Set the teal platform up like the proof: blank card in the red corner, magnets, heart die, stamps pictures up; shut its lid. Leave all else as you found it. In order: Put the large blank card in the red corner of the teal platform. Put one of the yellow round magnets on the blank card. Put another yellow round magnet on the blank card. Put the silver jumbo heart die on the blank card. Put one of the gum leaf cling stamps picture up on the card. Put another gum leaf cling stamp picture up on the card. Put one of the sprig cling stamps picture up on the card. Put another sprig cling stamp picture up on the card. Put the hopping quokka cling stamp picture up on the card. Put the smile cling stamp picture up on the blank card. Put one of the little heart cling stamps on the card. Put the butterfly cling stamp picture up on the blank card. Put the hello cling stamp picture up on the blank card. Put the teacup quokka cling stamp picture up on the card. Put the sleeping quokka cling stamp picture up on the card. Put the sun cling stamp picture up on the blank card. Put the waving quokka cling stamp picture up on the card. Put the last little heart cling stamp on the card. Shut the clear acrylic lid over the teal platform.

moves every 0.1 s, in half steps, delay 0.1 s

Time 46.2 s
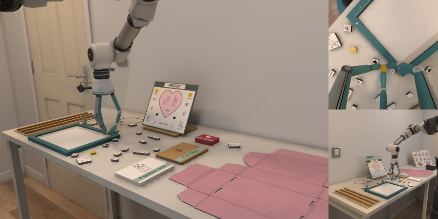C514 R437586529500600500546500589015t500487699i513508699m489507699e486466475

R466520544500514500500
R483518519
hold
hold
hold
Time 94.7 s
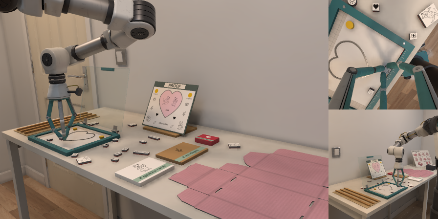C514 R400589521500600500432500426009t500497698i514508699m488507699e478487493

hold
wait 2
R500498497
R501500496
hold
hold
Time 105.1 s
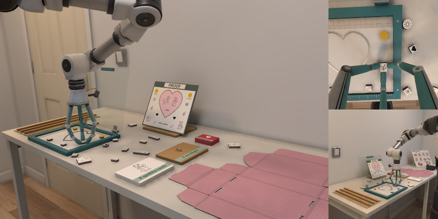C514 R417595522500600500526500403017t500485700i514508700m488507700e483478483

hold
hold
hold
hold
R498498496
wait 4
Rt500503499i497497499m502499499
Rt500499500i500500501m500500501
Ri501500500m499500500
Rt500498500i502501500m499501500
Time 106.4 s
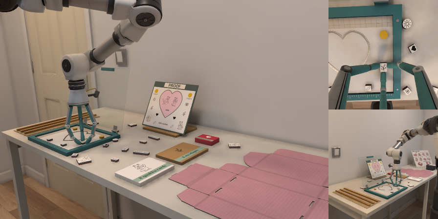C514 R417595522500600500526500403019t500484700i515508700m488507700e483478483

Rt500498500m498501500
Rt500497500i503501500m497502500
Rt500497500i503502500m497502500
Rm497502500
hold
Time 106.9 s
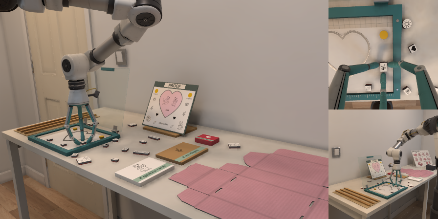C514 R417595522500600500526500403027t500480700i518510700m484509700e483478483

Ri501501500
R500490497
R500476497i502501500
R515458489500496500500i501501500
R540446479500488500500i499499500m499500500
R576448463500476500500i498499500
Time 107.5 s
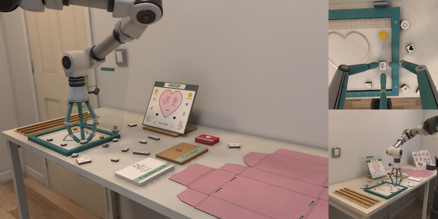C514 R418591521500600500527500404029t500480700i520511700m483510700e484476482

R609462448500464500500
R633480436500458500500e509372400
R644490433501454499500
R640498435501456499500
R629502441501458499500
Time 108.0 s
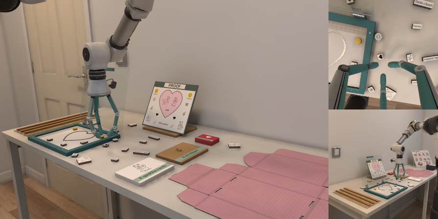C514 R445585509500600500554500416028t500480700i518510700m482510700e486449462

R602510452500466500500
R566520468500478500500
R533522484500488500500
R510516492
hold
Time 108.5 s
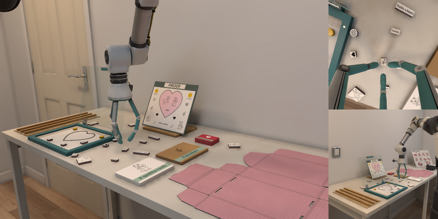C514 R459589503500600500566500425028t500480700i518510700m482510700e485442459

R497500497
hold
hold
R497506500t500498500i501501500m498501500
R496516502
R496528502
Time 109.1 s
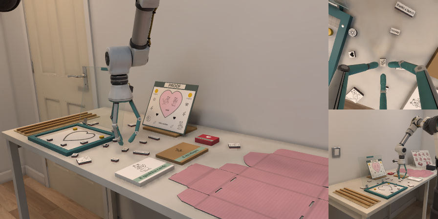C514 R459590503500600500566500425031t500478700i519511700m481511700e485443460

R496536502
R496534502
R496528499
R496518499
hold
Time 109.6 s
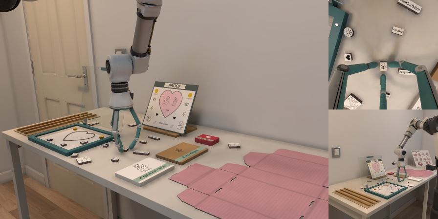C514 R459596503500600500566500425032t500478700i519511700m480511700e486449463

hold
hold
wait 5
Rt500506500i495497500m505497500
R496500499
Rt500506500i495497500m505497500
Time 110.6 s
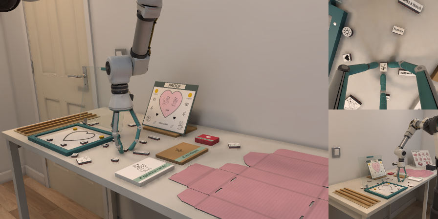C514 R459597503500600500566500425026t500481700i516510700m483510700e486449463

Rt500506500i495497500m505497500
R497500500t500501500i499499500m505497500
Rt500500499m505497499
Rt500505498i495496498m504498498
Rt500510497i491494497m507496497
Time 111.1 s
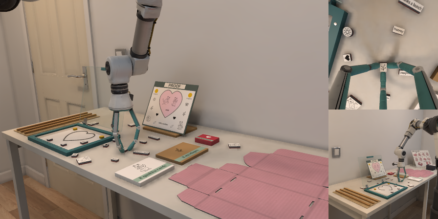C514 R459597503500600500566500425018t500484700i514509700m488506700e486449463

Rt500509498
R496498499i492494497
R497486497
R493470499t500506498i494494497m505497498
R482442508500504500500t500505499i494494498
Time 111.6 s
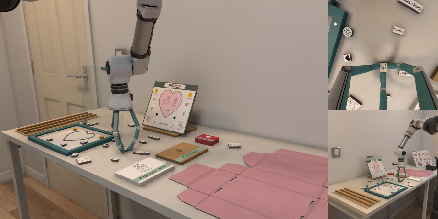C514 R459596503500600500566500425016t500486700i513509700m489507699e486449463

R463424520500506500500
R430428542500510500500i494494498m504497499
R398448562500514500500t500506498
R375472576500518500500
R368488583500520500500
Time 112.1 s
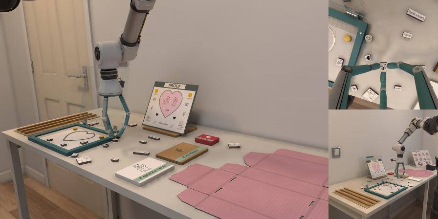C514 R445584512500600500561500420016t500486700i514509700m489507700e486449464

R366494586500522500500
R363496587500522500500
R363496587500522500500
R361498585500520500500e463626610
R364498585501520499500e449616616
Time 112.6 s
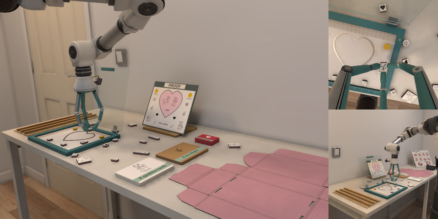C514 R420583529500600500549500413016t500486700i514509700m489507700e485470479

R363498584501520499500
R364498585501520499500
R365498581500520500500
R376506574503518500500
R394516564503516500500
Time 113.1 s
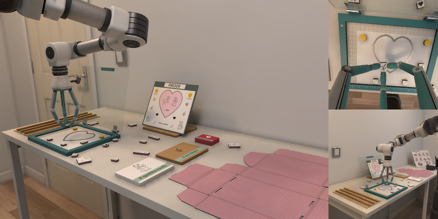C514 R390584548500600499535500406016t500486700i514509700m489507700e468497508

R429528543
R460532523500506500500
R485524508
hold
hold
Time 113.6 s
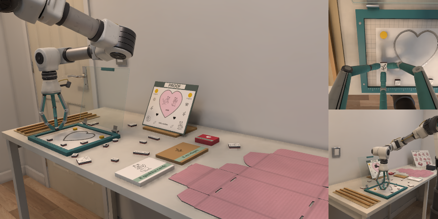C514 R381589554500600500530500405016t500486700i514509700m489507700e459504515

R498500496
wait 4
R500496497
hold
hold
hold
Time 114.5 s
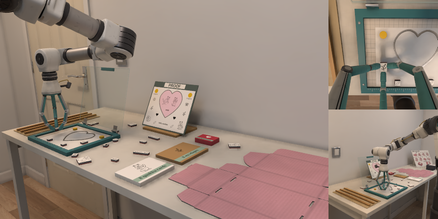C514 R381589554500600500530500405016t500486700i514509700m489507700e460504515

R500508500500498500500
R500516500500496500500
R501524499
R499524499
R499520499
R499514499
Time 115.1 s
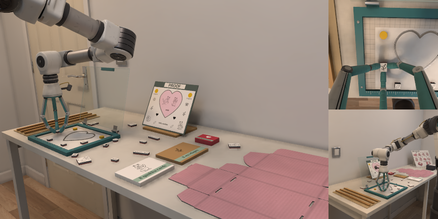C514 R382593554500600500532500405016t500486700i514509700m489507700e459505514

hold
hold
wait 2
Rt500503499i497497499m502499499
Rt500499500i499500500m500500501
Ri501501500m499500500
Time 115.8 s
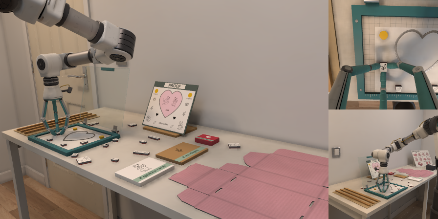C514 R382595554500600500532500405017t500485700i514509700m489507700e459505514

Rt500499500i502501500m499501500
Rt500498500i502501500m498501500
Rt500497500i503501500m497502500
Rt500496500i504502500m495503500
Ri503501500
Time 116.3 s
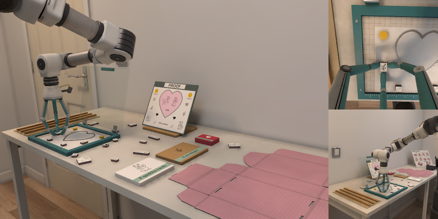C514 R382595554500600500532500405024t500482700i517511700m486509700e459505514

hold
hold
R497490497
R497476497
R505458486500494500500i500499500
R521440465500484500500i499499500
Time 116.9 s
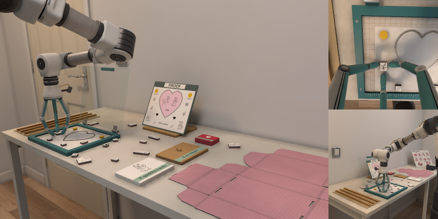C514 R381593554500600500532500405029t500479700i519511700m482510700e460504514

R540440434501468499500
R561454402501454499500
R576474377500442500500
R584488365500438500500
R586496362500436500500
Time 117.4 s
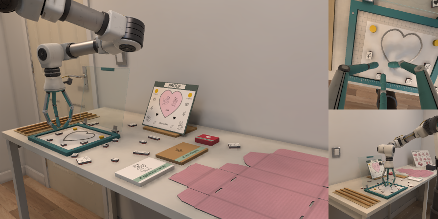C514 R390584541500600501553501415028t500479700i518510700m482510700e470496505

R585498364499436499500
R585498364499434499500
R583498362499434499500
R585498361499434499500
R583498362499436499500
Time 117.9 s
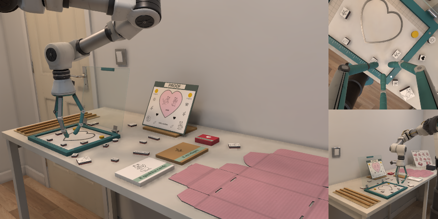C514 R408584513500600501585500447028t500479700i518510700m482510700e484476483

R580502370499438499500
R573508383500444500500e502386423
R556518408499456501500e497424446
R535528440499472501500
R515528471
